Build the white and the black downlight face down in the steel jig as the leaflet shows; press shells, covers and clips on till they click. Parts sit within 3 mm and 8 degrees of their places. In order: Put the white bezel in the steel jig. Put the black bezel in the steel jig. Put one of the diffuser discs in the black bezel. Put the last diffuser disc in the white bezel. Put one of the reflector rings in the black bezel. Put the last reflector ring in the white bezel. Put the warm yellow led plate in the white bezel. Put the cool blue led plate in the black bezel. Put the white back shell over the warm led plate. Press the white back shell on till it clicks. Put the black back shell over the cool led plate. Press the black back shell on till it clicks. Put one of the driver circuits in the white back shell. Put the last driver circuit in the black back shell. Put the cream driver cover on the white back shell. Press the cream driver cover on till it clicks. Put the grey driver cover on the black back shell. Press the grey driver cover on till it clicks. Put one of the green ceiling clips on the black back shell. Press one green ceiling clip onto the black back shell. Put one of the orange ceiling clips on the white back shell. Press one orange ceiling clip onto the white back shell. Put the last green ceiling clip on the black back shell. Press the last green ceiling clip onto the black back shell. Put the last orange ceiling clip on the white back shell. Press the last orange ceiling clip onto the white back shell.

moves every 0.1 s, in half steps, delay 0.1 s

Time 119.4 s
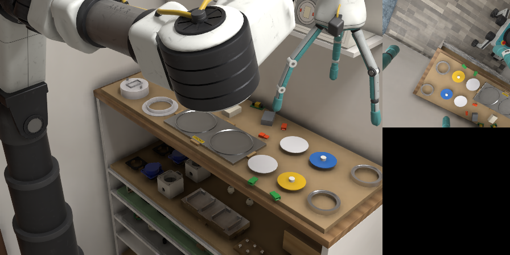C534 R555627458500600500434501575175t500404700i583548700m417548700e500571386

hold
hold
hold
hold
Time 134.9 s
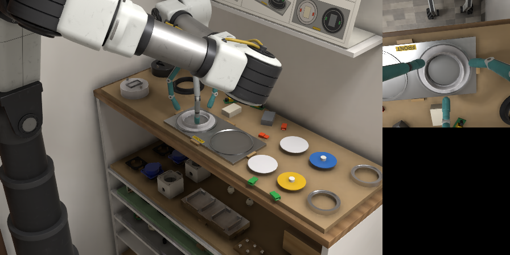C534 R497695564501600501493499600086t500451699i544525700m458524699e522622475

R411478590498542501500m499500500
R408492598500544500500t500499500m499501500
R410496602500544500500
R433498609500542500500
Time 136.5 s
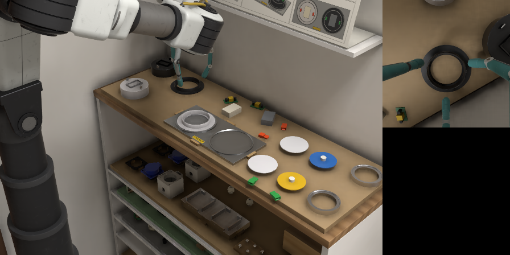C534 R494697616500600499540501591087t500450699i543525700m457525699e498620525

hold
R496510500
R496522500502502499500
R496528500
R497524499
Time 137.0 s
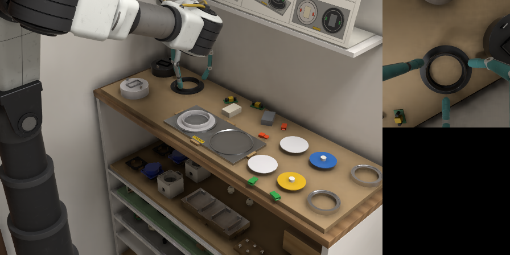C534 R493700617500600500541500591087t500450699i543525700m457525699e498621525

R497518499
R497512499
hold
hold
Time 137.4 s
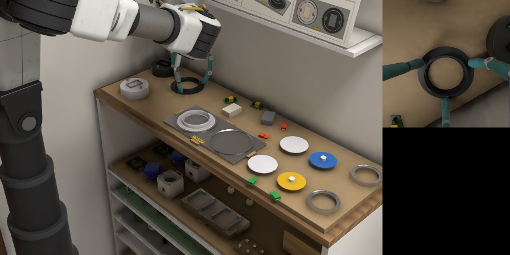C534 R493703617500600500541500591087t500450699i543525700m457525699e497622524

Rt500503500i498499500m503499500
Rt500508500i493496500m507496500
Rt500502500i498498500m502499500
Rt500506499i491495499m508495499
Rt500511499i486492498m514492498
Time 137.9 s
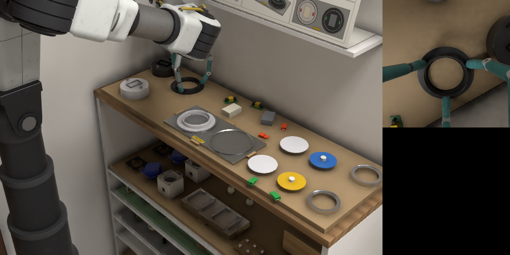C534 R493703616500600501541499591078t500454699i539523699m461523699e497623524

Rt500516498i481489497m519489497
hold
Rt500514498
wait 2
R495470498
R488442492e520478495
R467426471499498498500e534482478
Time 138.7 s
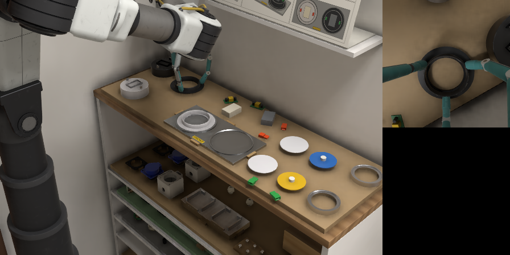C534 R493701616500600500541500591074t500456699i537522699m463522699e497622524

R442432445e539494460
R423456421498498501500
R416476406498496501500
R427494392498492501500
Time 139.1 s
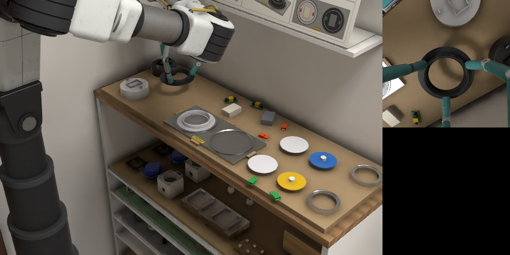C534 R484691607501600501540499592074t500456699i537522699m463522699e504621518

R452498383498488501500
R493500378498484501500
R533498382498480501500
R562498389498476501500
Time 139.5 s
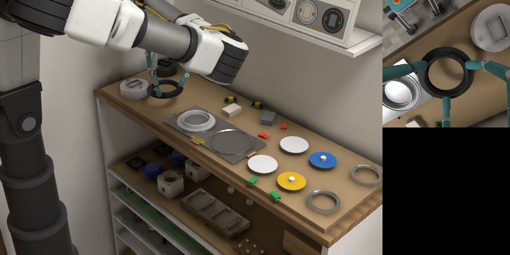C534 R478691587501600501533499594074t500456699i537522699m463522699e510627503

R579498397498474501500e552476387
R584498399498474501500e548470387
R585498401498474501500e541466387
R586496402498474501500
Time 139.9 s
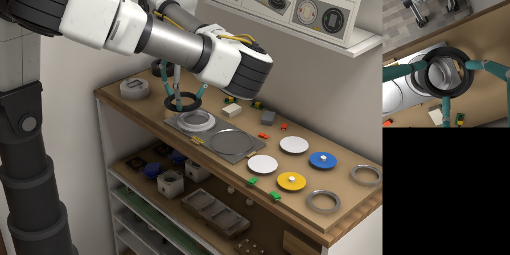C534 R492691568501600501518499598074t500456699i537522699m463522699e519624483

R586496404498474501500
R587496402497476499500
R586498402497476499500
R583504406497476499500
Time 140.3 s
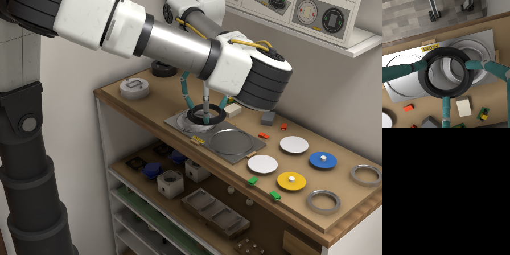C534 R508690551500600500503500600074t500456699i537522699m463522699e524618463

R576514415498478501500
R554528439500484500500
R530536465
R509530487499496498500
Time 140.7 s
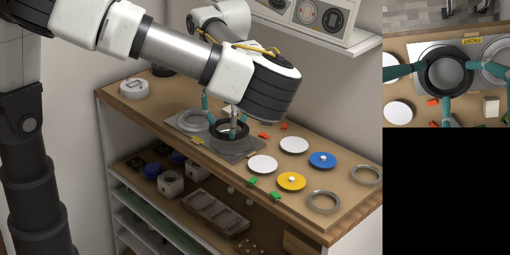C534 R520694538500600500491500600074t500456699i537522699m463522699e525614448

hold
hold
hold
hold
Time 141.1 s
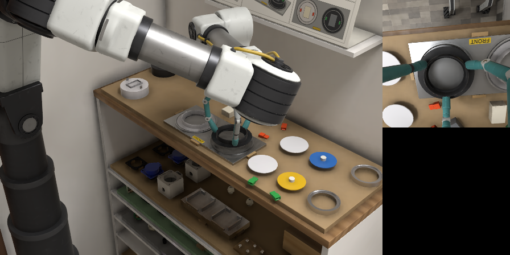C534 R521697537501600500490500600074t500456699i537522699m463522699e524615446

R496506500
R496514500503500501500
R496520500
R497518499
R497512499
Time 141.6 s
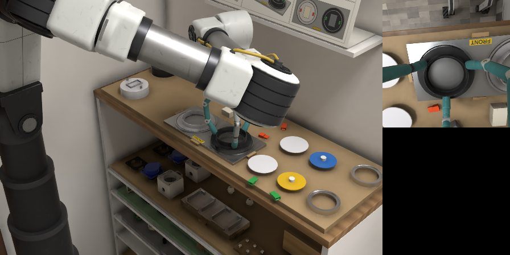C534 R521699537500600501490499600074t500456699i537522699m463522699e524615446

R498508501
hold
Rt500510499i487492498m513492498
R497500499t500503500i496497500m504497500
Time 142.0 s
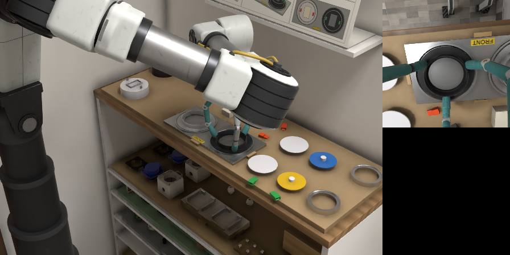C534 R521701537500600501490499599074t500456699i537522699m463522699e523616446

Rt500499500i501500500m499500500
Rt500499500i501501500m499501500
Rt500498500i501501500m498501500
Rt500498500i502501500m498501500
Rt500496500i503502500m497502500
Ri504502500m497502500
Rt500497500m497502500
Ri503502500
Rt500500499m498501500
Rt500501500
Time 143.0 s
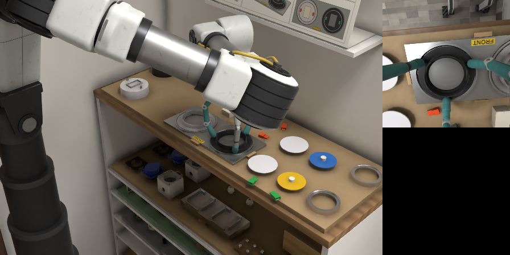C534 R521701537500600501490499600086t500450698i542525699m458525699e523616446

hold
Ri501501501
hold
Ri501500501
Rm500499500
R498486501m501499500
R497462499e507478497
R507444486
R522440462i499500499
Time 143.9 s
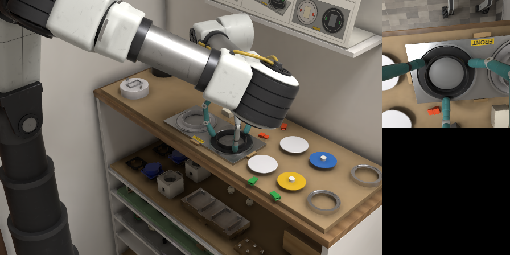C534 R521699537500600501490499600086t500451699i543525700m458525699e524615445

R539460434i499500500
R551488418
R556512411t500502500i498498500m503498500
R555522412498500501500t500509500i489493499m511494499
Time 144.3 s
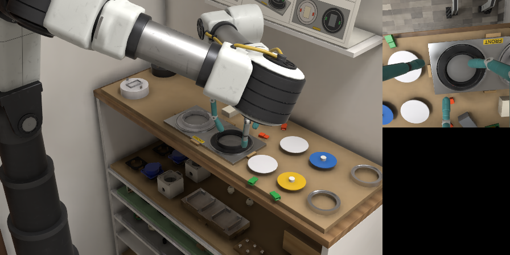C534 R527692528500600501490499600085t500451699i543525699m458524699e524609436

R548522421t500503500i496497499m504498500
R538516439t500499501i502501501m498501501
R523510459i506503501m494503501
R511504480
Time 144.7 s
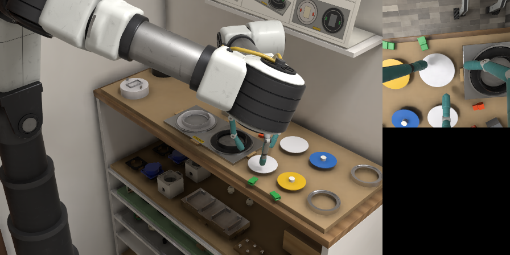C534 R536696514500600500490500600075t500455699i538522699m463522699e521605425

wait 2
R498498501
hold
R497500499
R497514499
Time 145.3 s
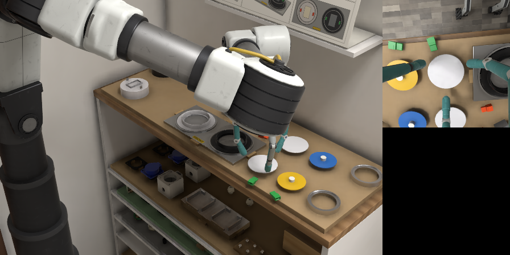C534 R538697511500600500490500600081t500453700i541523700m459523699e520604423

R497528499
R497530499
R496520502
hold
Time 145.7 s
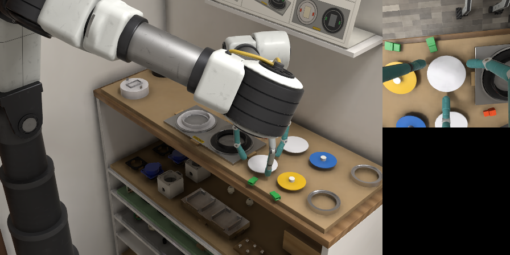C534 R538701511500600500490500600081t500453700i541523700m459523699e520606424

hold
R497498499
Rt500503500i497499500m502499500
R497498499t500505500i495498500m504498500
Rt500505500m504498500
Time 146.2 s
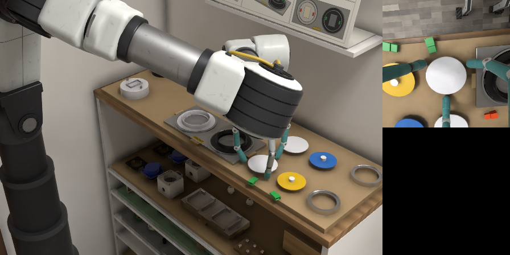C534 R538702511500600500490500600078t500455700i540523700m460523700e520606424

Rt500505500i496497500m504498500
Rt500502500i498499500m502499500
Rt500502499i497498499m502499499
hold
Rm502499500
Ri498499500
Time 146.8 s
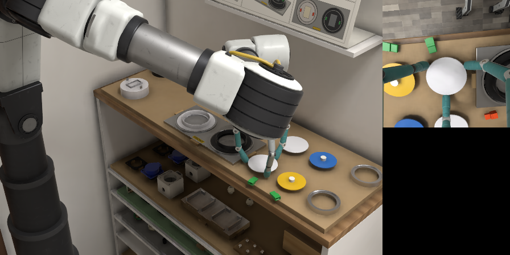C534 R538702511500600500490500600070t500459699i536521699m464521699e520606424

hold
hold
R496474502
R491452509
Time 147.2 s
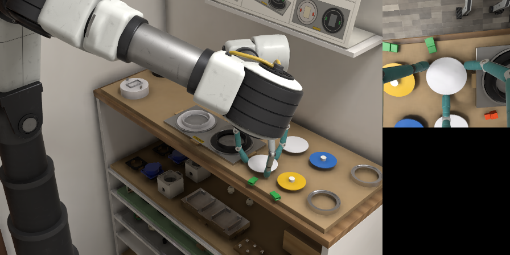C534 R538702511500600500490500600070t500459699i536521699m464521700e520606424

R478440530501500497500
R461448555e515496528
R447472577
R440494586
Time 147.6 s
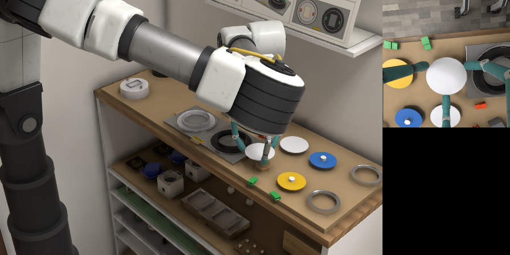C534 R535694515501600501490499600070t500459699i536521699m464521700e521605426

R438508587500500500500
R441512583502500499500
R452512568
R463508549
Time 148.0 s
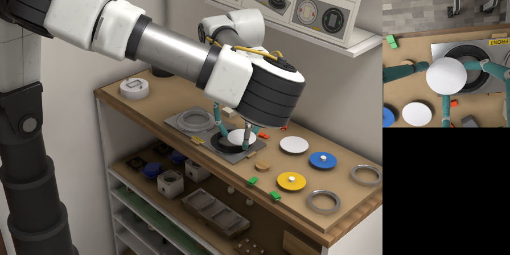C534 R525695530501600501490499600070t500459699i536521699m464521700e524611439

R478504530501500497500
hold
hold
hold
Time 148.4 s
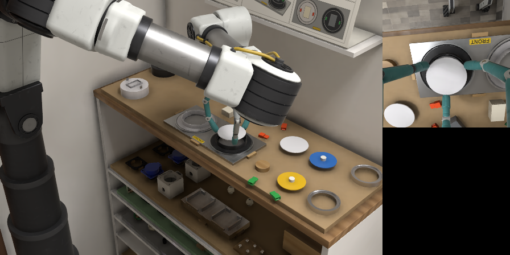C534 R521696537502600501490499600070t500459699i536521699m464521700e524614445

R497504499
R497508499503500501500i498498500
R497510499
R497506499
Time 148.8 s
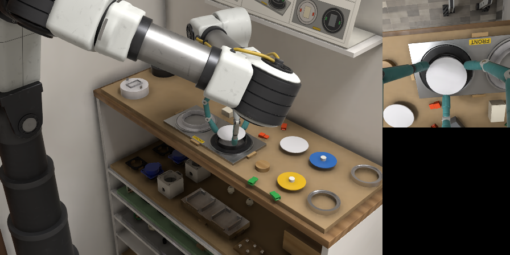C534 R521697537502600502490498599070t500459699i536521700m464521700e524614444

R498504501
Rt500501500i498499500
Ri499500500m501500500
Rt500499500i501500500m499500500
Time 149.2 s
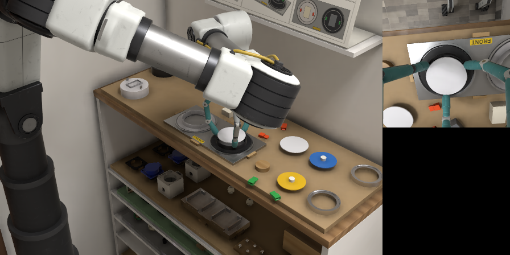C534 R521698537501600503490498599070t500459699i536521700m464521700e523615444

Rt500498500i501501500m499501500
Rt500497500i502501500m498501500
Rt500497500i503501500m497502500
Rt500496500i504502500m497502500
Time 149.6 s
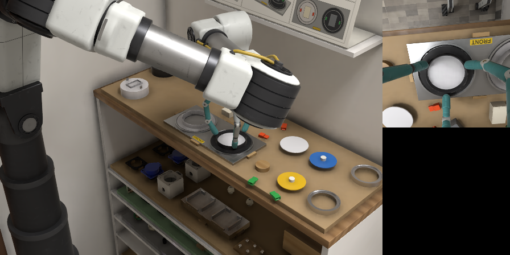C534 R521698537501600503490498599074t500457699i537522700m462522700e523615444

hold
Ri501501500
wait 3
R500472500501500497500
R510450498502502495500
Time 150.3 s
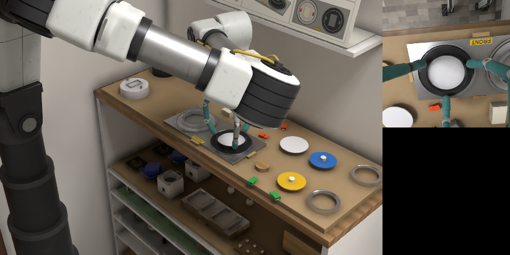C534 R521698537501600503490498599080t500454699i540523700m460523700e523615444

R540444495506508489500
R568458491509512481500
R591482488511516475500
R603500485514518472500t500497500i502501500m497501500e494486461
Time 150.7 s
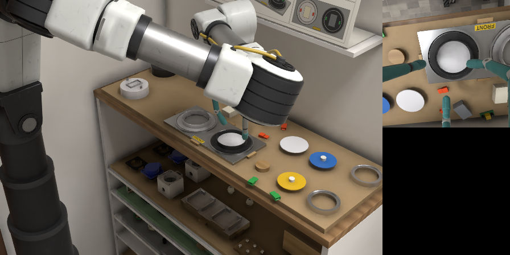C534 R530690536509599506495494600080t500454699i540523700m460523700e524612441

R608510487515520469500t500493500i506504500m493504500
R610514486515520469500m494503500
R604514486515518469500t500496500
R597514487514518472500
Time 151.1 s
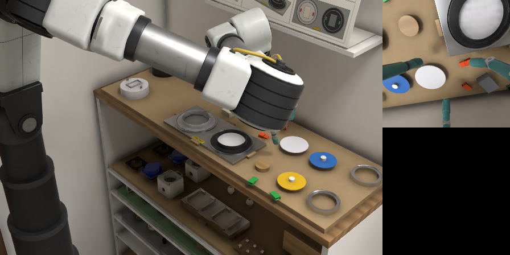C534 R550692534527596512505486599093t500447699i546527700m454527700e523610436

R578512489512514477500i501500500
R558506493510510482500
R531502497506506489500
hold
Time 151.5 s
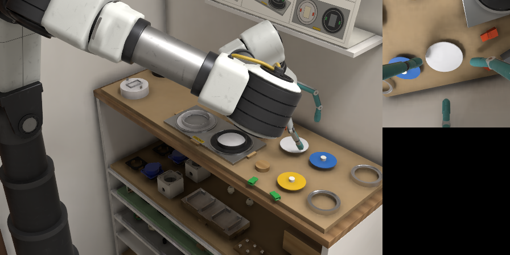C534 R564694533540591515510479597094t500446699i546527700m454527700e521612433

R503498501
R498498501
hold
hold
R496508500
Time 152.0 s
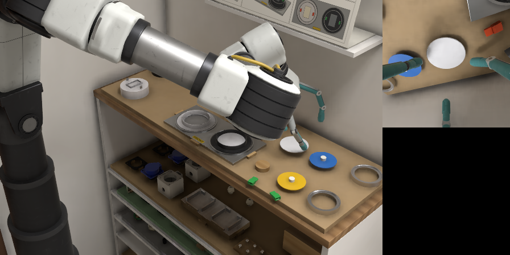C534 R566694533541590516511478597094t500446699i546527700m454527700e521612433

R496518500
R496526500
R496524500
R496516500
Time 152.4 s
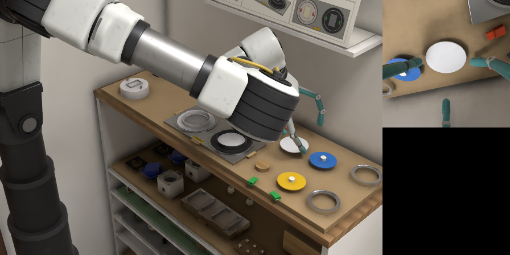C534 R565698533541590516511478597094t500446699i546527700m454527700e521614433

R496508502
R498504501
hold
hold
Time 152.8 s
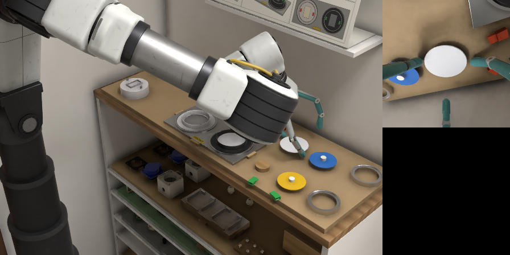C534 R565700533541590516511478597094t500446699i546527700m454527700e520615433

hold
Rt500505500i496498500m504498500
hold
Rt500505500i496498500m504498500
Rt500504500i496497500m504498500
Rt500502500i498499500m502499500
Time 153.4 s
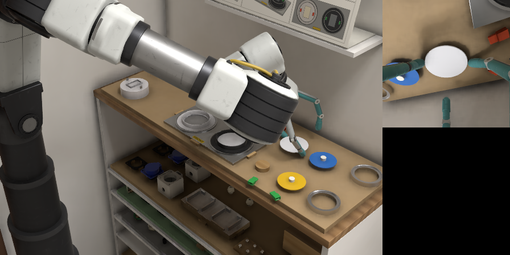C534 R565700533541590516511478597085t500451699i543525700m457525700e520615433

Ri498499500
Rt500502500m501499500
Ri498498500
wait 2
R496470500
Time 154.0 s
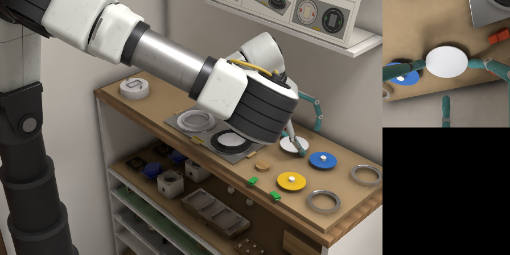C534 R565700533541590516511478597081t500453699i541525700m460523700e520615433

R490442502
R473428514500498500500
R452436526498494501500
R432460535498492501500e508492514
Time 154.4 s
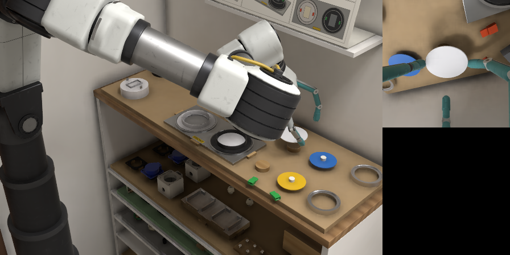C534 R563691534541590516510478597081t500453699i541525700m460523700e521612432

R420482541499490498500
R412498544499490498500
R410504545500490500500
R413506546498490501500
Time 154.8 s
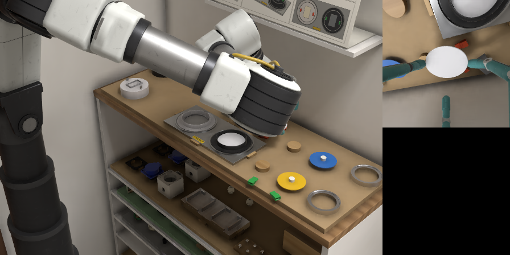C534 R550689541541590518505478598081t500453699i541525700m460523700e522613436

R413508546498490501500
R411506546500490500500
R410506545500490500500
R412506544499490498500
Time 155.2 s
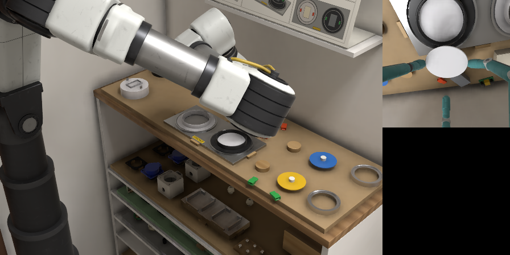C534 R535690548539590520499479598081t500453699i541525700m460523700e522619444

R412506544499490498500e495526548
R412508544499488498500
R412506544500488500500
R410506545500490500500
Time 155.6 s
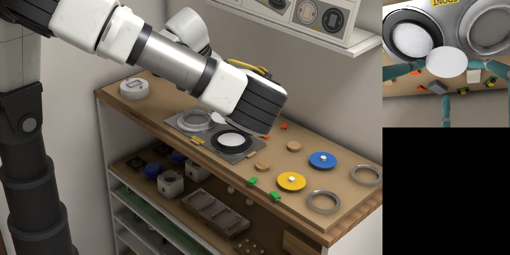C534 R520692556539590522492479597081t500453699i541525700m460523700e520624453

R412506544500490500500
R423506539500492500500
R438504532500492500500
R461502520
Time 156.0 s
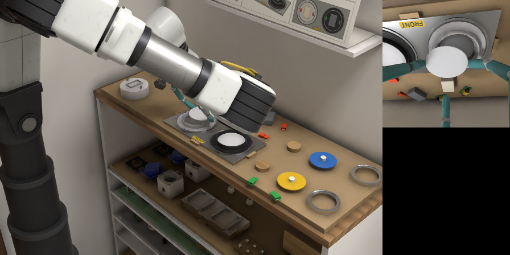C534 R506693563537590524487479597081t500453699i541525700m460523700e518630463

hold
hold
hold
R498504501
R499510503
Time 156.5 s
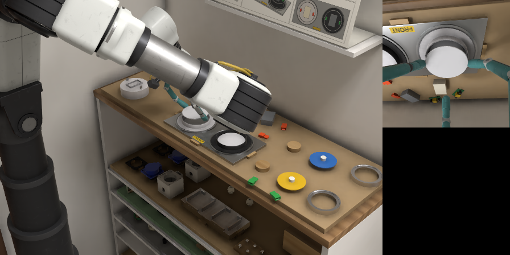C534 R502693565537590525485479597081t500453699i541525700m460523700e516632466

R499512503
R498510501
hold
Rt500501500i499498500
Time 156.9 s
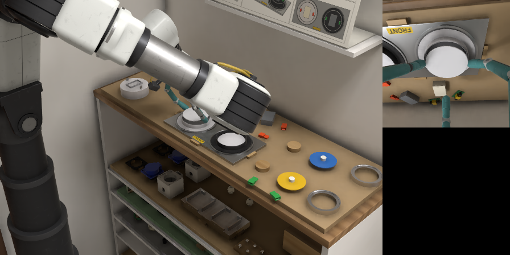C534 R503695566537590525485479597081t500453699i541525700m460523700e516633466

Ri500499500
Rt500499500i501500500
Rt500498500i501501500m499501500
Rt500497500i502501500m498501500
Rt500497500i502502500m496502500
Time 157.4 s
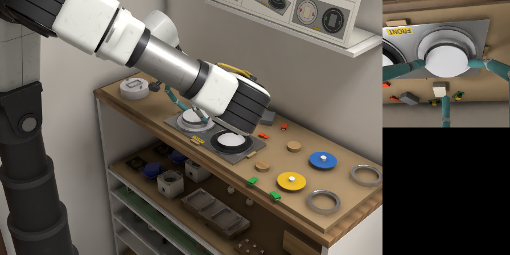C534 R503696565537590525485479597082t500452699i542525700m460523700e516633466

Rt500495500i504502500m494503500
Ri503501500
Rt500498500
hold
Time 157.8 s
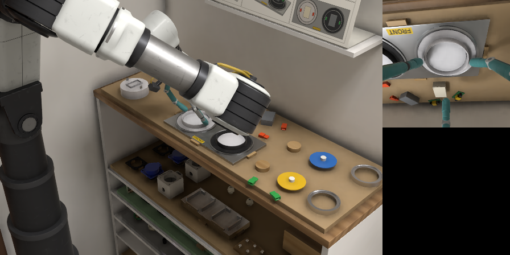C534 R503696565537590525485479597093t500447699i546527700m454526700e516633466

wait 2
R505472498498500501500e514480498
R519448494
R553444481495500504500
R586460468495502509500
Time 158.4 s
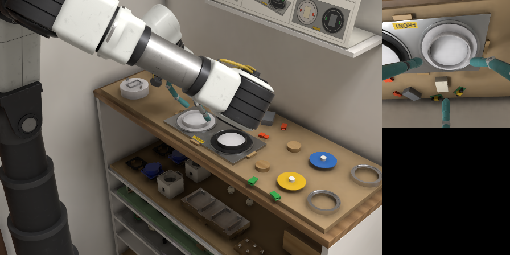C534 R505691565536590524485480597094t500447699i546527700m454526700e517631466

R611478454492502512500
R619488447492502512500t500503500i498499500m503499500
R613494434492502512500t500505500i496498500m504498500
R603494421492502512500t500505500m504498500e512440409
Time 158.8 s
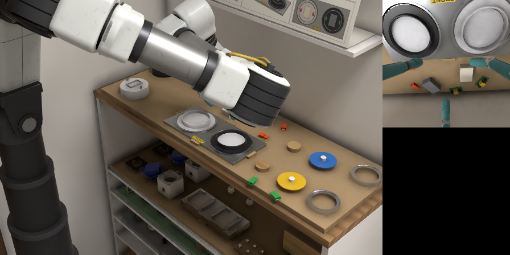C534 R523688557530593520488483598091t500448699i545526700m455526700e522622455

R587494406492502512500t500501500i499500500m501500500
R575494394492502512500t500510499i488493498m513493498
R563496386491502513500t500502500i498499500m502499500
R559496382491502513500t500508499i490494499m509494499
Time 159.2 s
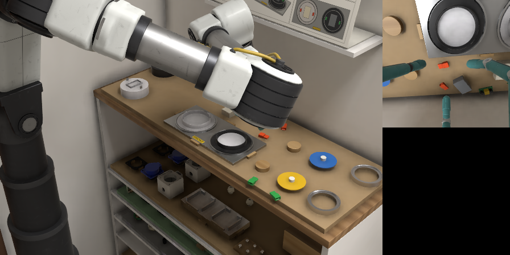C534 R539688540523596515490487599073t500457699i537522699m464521699e523612440

R556496381491502513500t500496501i505502501m495503501
R554494381492502512500
R553494380491502513500
R553496380491502513500
